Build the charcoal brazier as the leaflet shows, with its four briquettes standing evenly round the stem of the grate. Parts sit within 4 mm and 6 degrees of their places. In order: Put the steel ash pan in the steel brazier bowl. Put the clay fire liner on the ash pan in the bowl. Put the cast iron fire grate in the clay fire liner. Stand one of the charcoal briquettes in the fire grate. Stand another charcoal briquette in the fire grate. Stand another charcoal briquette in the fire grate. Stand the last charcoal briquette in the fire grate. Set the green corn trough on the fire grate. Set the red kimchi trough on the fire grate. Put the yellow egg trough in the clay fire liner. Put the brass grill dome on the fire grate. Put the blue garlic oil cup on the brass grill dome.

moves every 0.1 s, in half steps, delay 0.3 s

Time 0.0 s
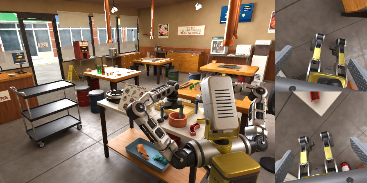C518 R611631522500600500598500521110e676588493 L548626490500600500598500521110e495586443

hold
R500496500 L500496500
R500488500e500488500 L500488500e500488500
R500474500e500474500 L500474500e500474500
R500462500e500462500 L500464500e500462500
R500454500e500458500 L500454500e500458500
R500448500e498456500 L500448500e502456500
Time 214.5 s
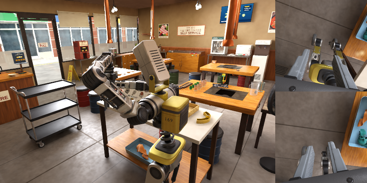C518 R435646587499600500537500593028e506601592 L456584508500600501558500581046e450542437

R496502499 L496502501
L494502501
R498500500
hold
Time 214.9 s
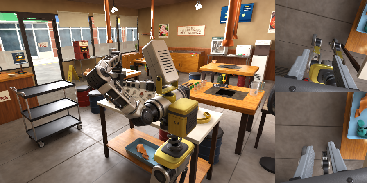C518 R451646589499600500545500589028e523601587 L466584509499600501566500575046e453542439

hold
hold
R510496508500504500500
R527490518500510500500
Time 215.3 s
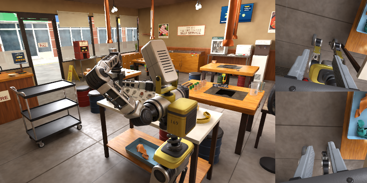C518 R450647589499600500545500589028e522601587 L465584509500600501565500576046e453543439

R550490534502520502500
R570494544502528502500
R592496556502536502500
R605498561502542502500
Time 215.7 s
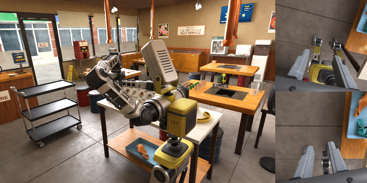C518 R454645591499600501549500587028e528601592 L465584509500600501565500576046e453543439

R614500558502546502500e612504550
R617502555502548502500
R618502549503550503500
R621504546504552501500
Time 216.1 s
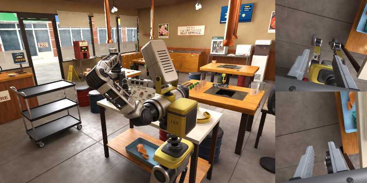C518 R474644603497600503571500570028e550603604 L465584509500600501565500576046e453543439

R622504542502554500500
R625506538502554500500
R626506532504556499500
R627506527506560499500
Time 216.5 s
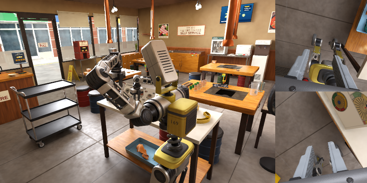C518 R500645614497600507592500539028e575605608 L465584509500600501565500576046e453543439

R628508523504562499500
R627510518504564499500
R628512514505566497500
R629512511505566497500
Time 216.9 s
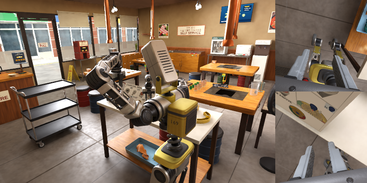C518 R523646620499599511600500503028e594604605 L465584509500600501565500576046e453543439

R630512507505568497500
R628512504505570495500
R627514500503570495500
R626516498503570495500e560476434
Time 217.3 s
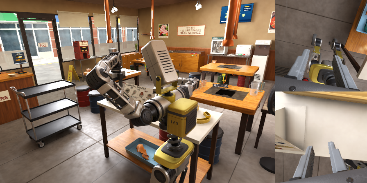C518 R551649623506599514590500455028e617599595 L465584509500600501565500576046e453543439

R626516496503570495500e552480434
R626516494503570495500e543480436
R627518490502568492500e536478438
R626520485500568492500e529478443
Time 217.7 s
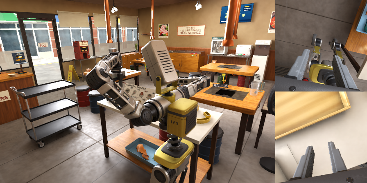C518 R582652623517598510550500413028e635592577 L465584509500600501565500576046e453542439

R627522483499566494500e524482446
R627522482499564494500e522488450
R625524475499562494500
R619526472499558494500
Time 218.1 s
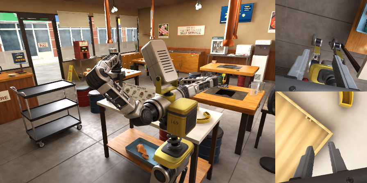C518 R609656620525597500500500400028e641588564 L465584509500600501565500576046e453543439

R611528472499552496500
R598528473499546496500
R579528475499536496500
R558528478498526498500e504510493
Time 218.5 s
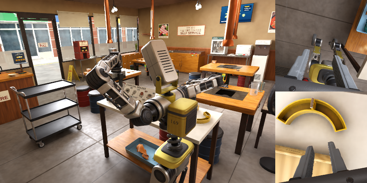C518 R632661616526596489461500408028e644586558 L465584509500600501565500576046e453543439

R538524488498516500500e502512498
R520520494498510500500e501512504
R509512498500504498500
hold
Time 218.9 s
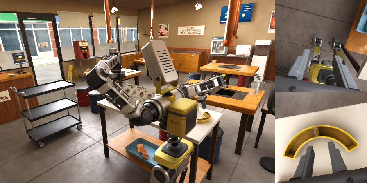C518 R650667610524595481437500422028e645586555 L465584509500600501565500576046e453543439

hold
hold
hold
hold
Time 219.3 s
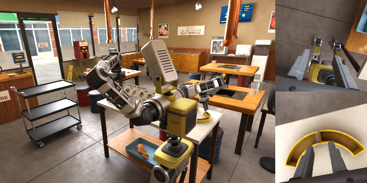C518 R653670609523595480433500425028e645588555 L465584509500600501565500576046e453542439

R498500500
R498500502
hold
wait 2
R506514501
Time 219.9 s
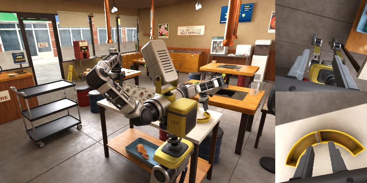C518 R653670609523595480434500425028e645588555 L465584509500600501565500576046e453542439

R512528503
R516544500500498502500
R515554495
R514554491
R512544492
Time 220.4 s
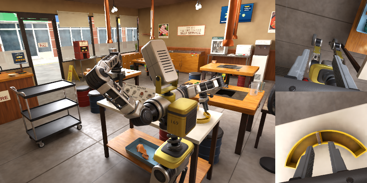C518 R654674610523595480434500425028e645590557 L465584509500600501565500576046e453542439

R508532494
R505522495
hold
R500502500
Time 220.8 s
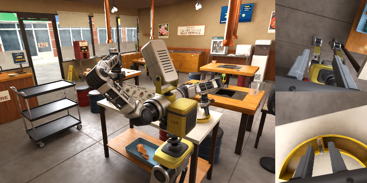C518 R657684608523595480434500425028e644593559 L465584509500600501565500576046e453542439

R500500500
R500500500500500500472
hold
hold
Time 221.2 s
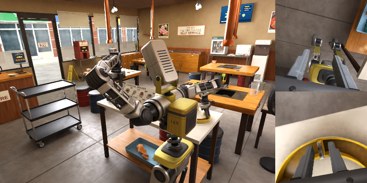C518 R658686608523595480434500425028e644593559 L465584509500600501565500576046e453542439

hold
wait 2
R500486500
R500468500
R496444501500496500500
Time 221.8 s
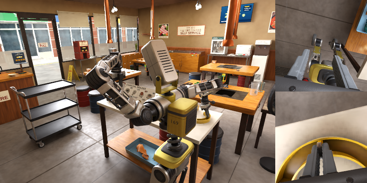C518 R658686608523595480434500425007e644593559 L465584509500600501565500576046e453542439

R490422506500490500500e506476473
R476404517500472500500e504470474
R459396526500456500500e500468480
R445402533498444498500e499472487
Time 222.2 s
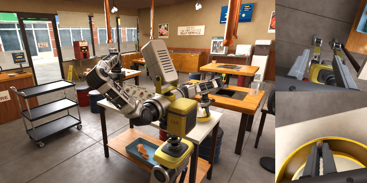C518 R657680608523595480435500424007e645590557 L465584509500600501565500576046e453542439

R439412535500436498500e498478491
R435422535500432500500
R434428530500434500500
R432434528500434500500
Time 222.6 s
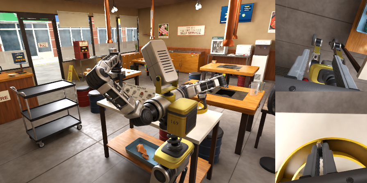C518 R649659613528595488460500408007e645584552 L465584509500600501565500576046e453542439

R431440525500432500500
R429444523500432502500
R430448521500434500500
R431450517500434500500e500508508
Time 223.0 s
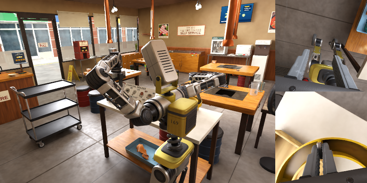C518 R635643620531595503510500400007e644580552 L465584509500600501565500576046e453543439

R429452513500432500500
R428454510500432500500
R428456508500432500500
R429456505500432502500
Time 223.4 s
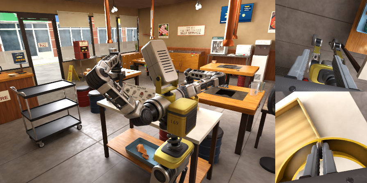C518 R618630624525595519562500421007e644581554 L465584509500600501565500576046e453543439

R430458501500434500500
R431460497500434500500
R430462494500432500500e493518529
R432464493500432500500e490520535
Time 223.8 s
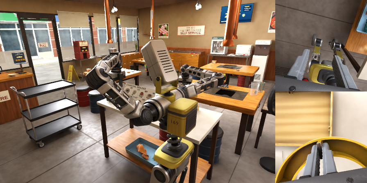C518 R603621626512595529592500461007e643582557 L465584509500600501565500576046e453543439

R433466489500432500500
R436468485500434500500
R436468484500434502500
R442474483500440500500
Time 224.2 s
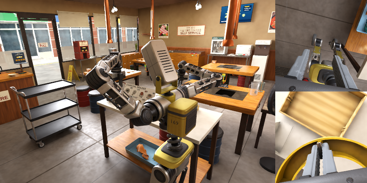C518 R590614625499595532600500505007e642585562 L465584509500600501565500576046e453542439

R451480483500446500500
R461486483498454500500
R468490487500464500500
R477498491500476500500
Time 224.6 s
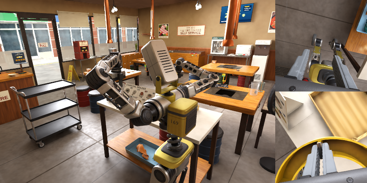C518 R575607621483595527584499555007e638588571 L465584509500600501565500576046e453543439

R487504493500484500500
R495504497
R498502500500498500500
R500500500
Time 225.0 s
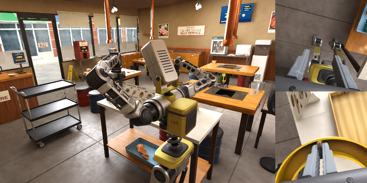C518 R569606619477595522568500573007e636589575 L465584509500600501565500576046e453543439

hold
B501500500
B503500501
B507500501
B512500502
